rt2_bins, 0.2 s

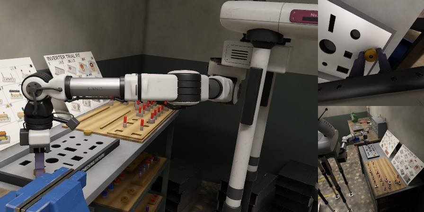R 551 570 904, 0 -1 -100, -74 67 0, 28. Camera -31 1107 1294, 42 -87 -25, -89 -45 9

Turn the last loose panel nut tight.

0 128 128 128 128 128 47 254
